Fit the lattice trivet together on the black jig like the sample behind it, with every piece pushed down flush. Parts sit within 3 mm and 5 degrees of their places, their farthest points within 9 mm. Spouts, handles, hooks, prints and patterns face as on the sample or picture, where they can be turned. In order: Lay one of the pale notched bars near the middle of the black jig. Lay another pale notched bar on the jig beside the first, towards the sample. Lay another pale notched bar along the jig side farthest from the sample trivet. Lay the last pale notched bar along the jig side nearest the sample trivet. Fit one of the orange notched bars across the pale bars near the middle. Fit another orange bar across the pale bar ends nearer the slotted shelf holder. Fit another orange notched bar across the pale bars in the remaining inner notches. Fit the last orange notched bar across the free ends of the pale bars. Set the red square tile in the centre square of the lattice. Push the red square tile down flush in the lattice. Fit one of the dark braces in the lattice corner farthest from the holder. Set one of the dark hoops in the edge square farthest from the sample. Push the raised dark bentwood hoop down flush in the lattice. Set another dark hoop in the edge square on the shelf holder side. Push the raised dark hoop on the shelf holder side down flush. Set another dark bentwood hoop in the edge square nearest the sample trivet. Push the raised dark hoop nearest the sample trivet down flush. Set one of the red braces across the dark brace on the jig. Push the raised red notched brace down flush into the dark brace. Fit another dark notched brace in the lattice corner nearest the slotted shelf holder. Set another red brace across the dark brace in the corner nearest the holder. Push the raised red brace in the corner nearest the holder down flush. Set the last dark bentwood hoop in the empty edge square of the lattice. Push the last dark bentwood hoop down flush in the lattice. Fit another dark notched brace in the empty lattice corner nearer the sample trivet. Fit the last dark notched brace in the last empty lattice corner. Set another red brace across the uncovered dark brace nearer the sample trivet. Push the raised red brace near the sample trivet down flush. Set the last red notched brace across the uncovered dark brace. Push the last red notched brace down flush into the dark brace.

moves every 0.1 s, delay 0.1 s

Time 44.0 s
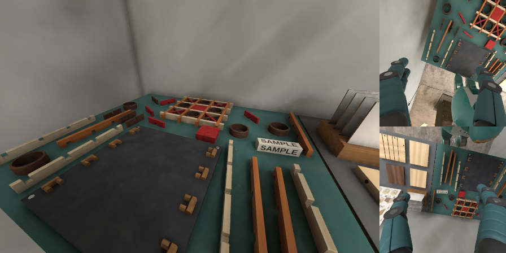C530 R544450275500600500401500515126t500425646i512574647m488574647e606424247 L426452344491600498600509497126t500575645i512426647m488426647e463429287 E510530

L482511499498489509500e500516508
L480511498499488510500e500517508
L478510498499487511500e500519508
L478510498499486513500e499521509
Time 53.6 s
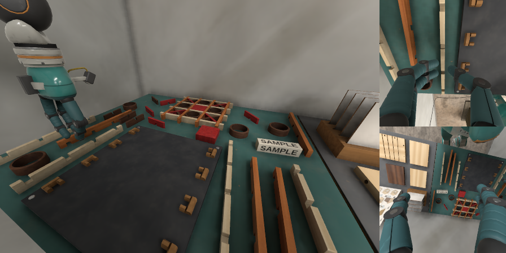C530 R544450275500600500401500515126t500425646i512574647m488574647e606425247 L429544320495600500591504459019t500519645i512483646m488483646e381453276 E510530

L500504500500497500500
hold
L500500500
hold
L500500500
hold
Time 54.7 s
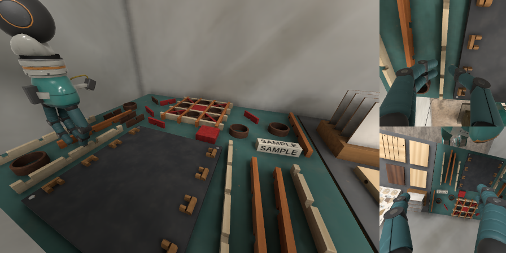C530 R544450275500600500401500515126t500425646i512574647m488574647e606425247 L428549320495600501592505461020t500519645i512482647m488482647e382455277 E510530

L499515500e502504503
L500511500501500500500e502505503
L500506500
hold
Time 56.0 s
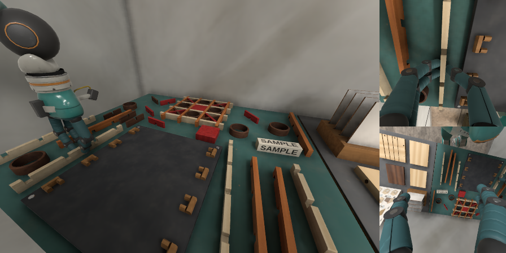C530 R544450275500600500401500515126t500425646i512574647m488574647e606424247 L428554320496600502592505461007t500513646i512489647m488489647e383456278 E510530

Lt500475485i500519490m500519490
Lt500468479i500525486m500525486
Lt500469481
Lt500470481
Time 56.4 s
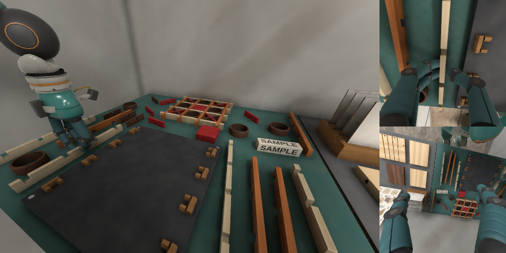C530 R544450275500600500401500515126t500425646i512574647m488574647e606424247 L428554320496600502592505461003t500510644i512490646m488490646e383456278 E510530

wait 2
L500489500
L502478500500502500500
L508475496500511500500
L515480490500520500500
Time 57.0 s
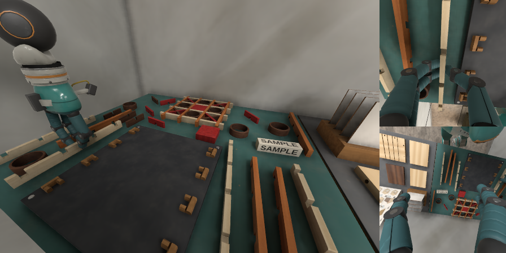C530 R544450275500600500401500515126t500425646i512574647m488574647e606424247 L429548320496600502591505458003t500510644i512490646m488490646e382453277 E510530

L522486487501526500500
L526492485501528500500
L527496484500529500500e510496508
L527497484500529500500
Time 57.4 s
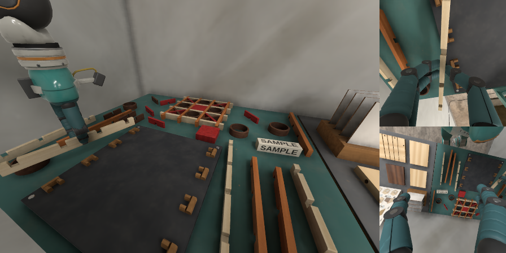C530 R544450275500600500401500515126t500425646i512574647m488574647e606424247 L439543314497600505567506426003t500510644i512490646m488490646e384451278 E510530

L527499484500528500500
L527500484500528500500
L527500484501528500500
L527500485501528500500
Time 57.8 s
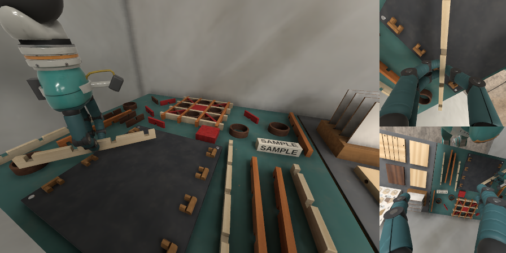C530 R544450275500600500401500515126t500425646i512574647m488574647e606424247 L451542308498600507530507405003t500510644i512490646m488490646e389452283 E510530

L527501484500528500500e518499513
L527502484500528500500e520499513
L526504485501527500500e520502512
L524505486501525500500
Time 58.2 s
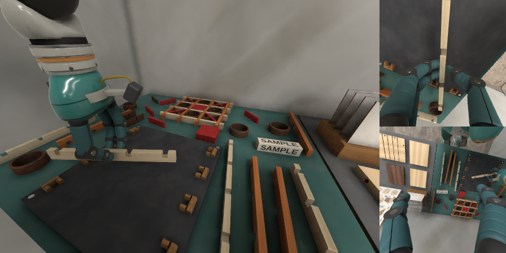C530 R544449275500600500401500515126t500425646i512574647m488574647e606424247 L463543301501600508487508401003t500510644i512490646m488490646e398452289 E510530

L515510490500520500500
L506513496500513500500
L501508499500506499500t500471482i500525487m500525487
L500502500500502499500
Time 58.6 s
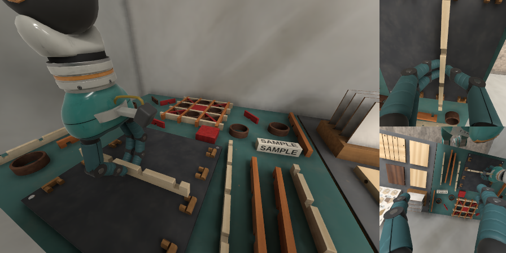C530 R544450275500600500401500515126t500425646i512574647m488574647e606425247 L469547297503600508462509408003t500510644i512490646m488490646e401455291 E510530

L500500500
hold
hold
hold
L500500500500500501500
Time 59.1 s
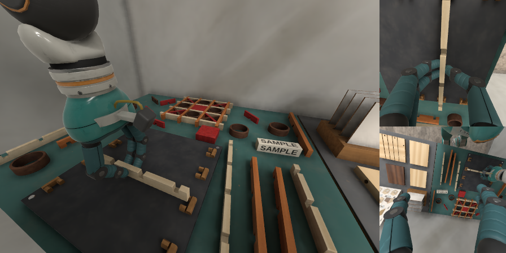C530 R544450275500600500401500515126t500425646i512574647m488574647e606425247 L469547298503600508461509408003t500510644i512490646m488490646e401455291 E510530

L500501500501499501500
L500503500
L499504500
L499504500
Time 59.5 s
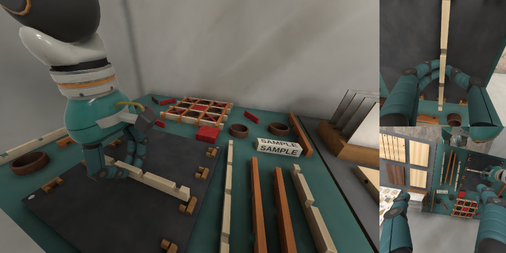C530 R544450275500600500401500515126t500425646i512574647m488574647e606425247 L469548298502600509462509408003t500510644i512490646m488490646e402456291 E510530

L500504500
L501504500
L501504500
L500504500
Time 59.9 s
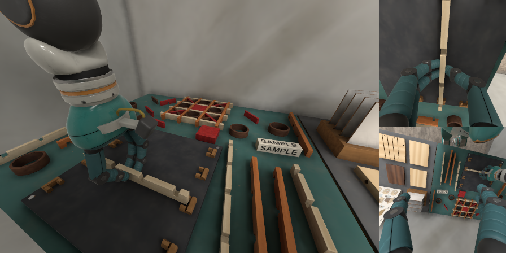C530 R544450275500600500401500515126t500425646i512574647m488574647e606425247 L469550298502600509462509408003t500510644i512490646m488490646e402457292 E510530

L500504500
L500503500
L500502500
hold
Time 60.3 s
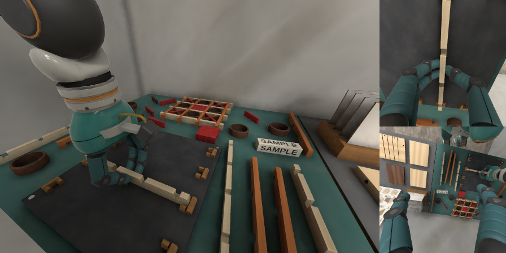C530 R544450275500600500401500515126t500425646i512574647m488574647e606425247 L469552298502600509462509408003t500510644i512490646m488490646e402458292 E510530

hold
Lt500485492i500513494m500513494
L499500500t500501500i500501500m500501500
Lt500501500i500499500m500499500
L500498500t500502500i500497500m500497500
L499489500t500503500i500496500m500496500
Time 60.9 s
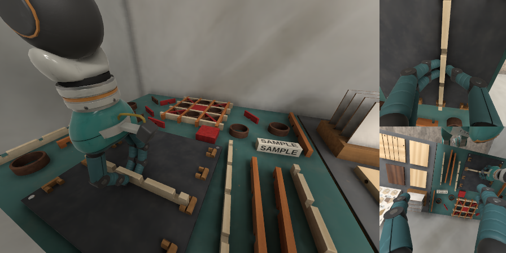C530 R544450275500600500401500515126t500425646i512574647m488574647e606425247 L469551297502600509462509408008t500513645i512488646m488488646e402458292 E510530

L495478503501503500500t500505500i500495500m500495500
L479477513500514501500t500505500
L461483522499525501500i500497500m500497500e465481475
L450491528499530500500t500502500i500498500e460487470
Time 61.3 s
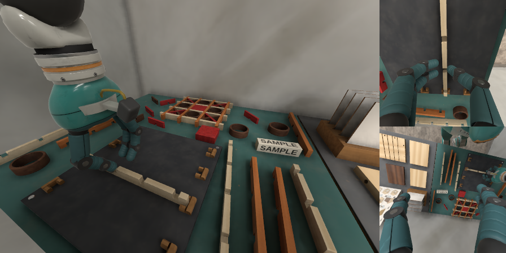C530 R544450275500600500401500515126t500425646i512574647m488574647e606425247 L459543303503600508444509417018t500518645i512483646m488483646e393450285 E510530

L447497530500532500500t500501501m500499500e464494470
L446500530500532500500
L446499531500532501500
L447501530500533501500
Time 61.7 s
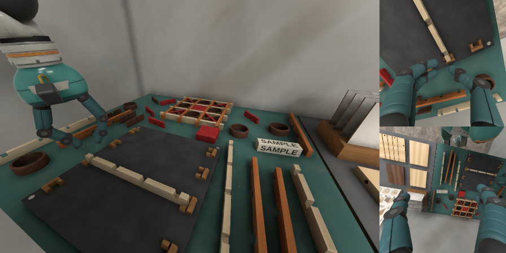C530 R544450275500600500401500515126t500425646i512574647m488574647e606425247 L436542315506600506413508451020t500519645i512482646m488482646e379449273 E510530

L447501531500533501500
L447501531500533501500
L447501530500533501500e496505497
L448501530501532500500e499505501
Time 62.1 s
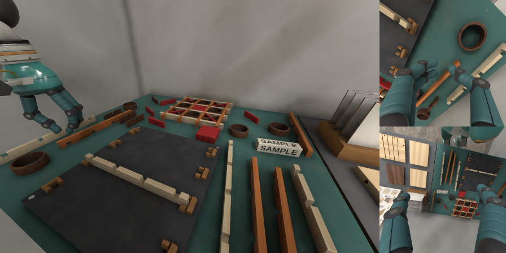C530 R544450275500600500401500515126t500425646i512574647m488574647e606425247 L412542328507600502400507498020t500519646i512482646m488482646e375452269 E510530

L452503528501531500500e502508505
L463507520500524501500
L478509513501516501500
L490508506501508501500
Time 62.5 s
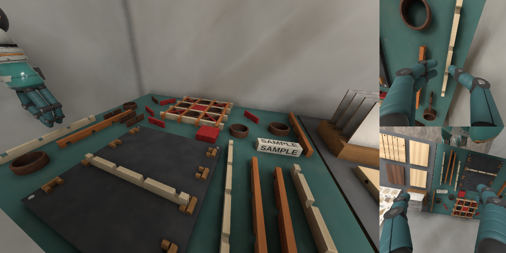C530 R544450275500600500401500515126t500425646i512574647m488574647e606424247 L396544337507600500406507533020t500519646i512482646m488482646e376456271 E510530

hold
hold
L500500500500500500500
hold
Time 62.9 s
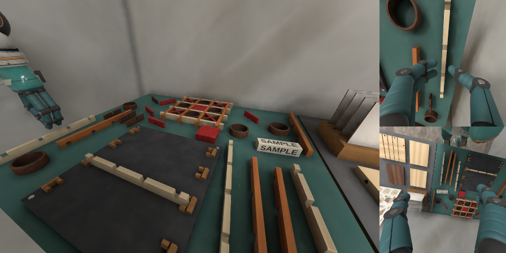C530 R544450275500600500401500515126t500425646i512574647m488574647e606424247 L395545338507600501406506535020t500519646i512482646m488482646e376456272 E510530

L500500500
hold
L500504500500500501500
L500510499500500502500
L500515499500500502500
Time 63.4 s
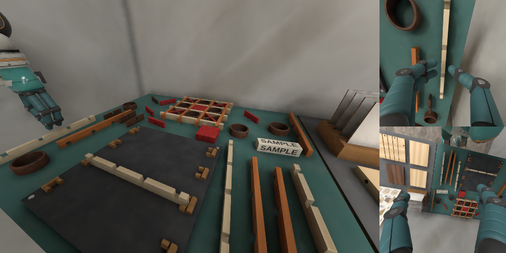C530 R544450275500600500401500515126t500425646i512574647m488574647e606424247 L395547338505600500406505535020t500519646i512482646m488482646e377457272 E510530

L500517500
L500515500500500501500
L500511500
L500507500
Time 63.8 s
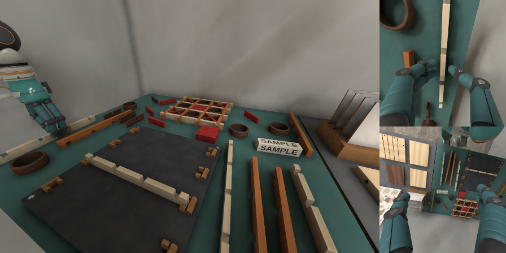C530 R544450275500600500401500515126t500425646i512574647m488574647e606424247 L395553338504600500406503535020t500519646i512482646m488482646e378460274 E510530

hold
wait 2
Lt500495500i500504500m500504500
hold
Lt500495500i500504500m500504500
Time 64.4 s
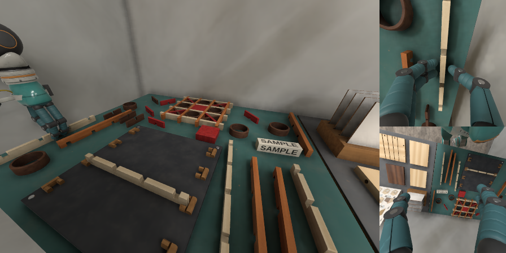C530 R544450275500600500401500515126t500425646i512574647m488574647e606424247 L395554338504600500406503535016t500517646i512484646m488484646e378460274 E510530

Lt500495500i500504500m500504500
Lt500495500i500504500m500504500
Lt500495500i500504500m500504500
Lt500499499i500501500m500501500
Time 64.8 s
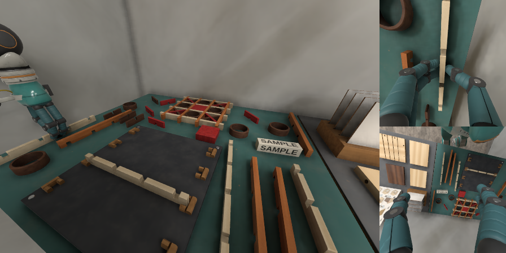C530 R544450275500600500401500515126t500425646i512574647m488574647e606424247 L395554338504600500406503535007t500512646i512488647m488488647e378460274 E510530

Lt500487494i500509496m500509496
Lt500475486i500519491m500519491
Lt500468479i500525487m500525487
Lm500525487
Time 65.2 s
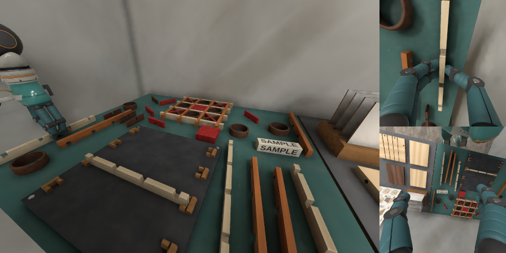C530 R544450275500600500401500515126t500425646i512574647m488574647e606424247 L395554338504600500406503535004t500509645i512489646m488489646e378460274 E510530

Li500525486m500526486
Lt500471481
hold
hold
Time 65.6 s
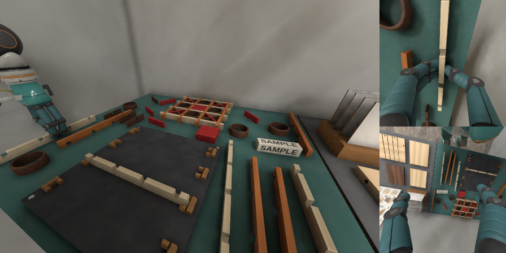C530 R544450275500600500401500515126t500425646i512574647m488574647e606424247 L395554338504600500406503535003t500509644i512489646m488489646e378460274 E510530

L500488500
L503477499500499500500
L517473495501490500500
L533477489500481500500e500482496
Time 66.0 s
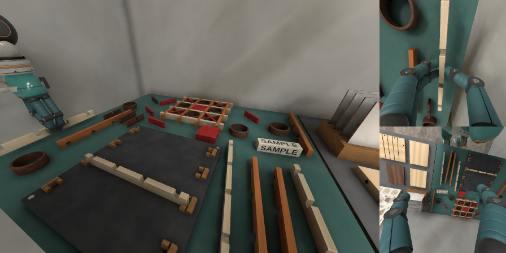C530 R544450275500600500401500515126t500425646i512574647m488574647e606424247 L398546337504600501404503529003t500509644i512489646m488489646e376456272 E510530

L545484486500475500500e504484501
L550493484500473500500e507490505
L553498483500472500500e510494509
L553499483500471499500e514495513
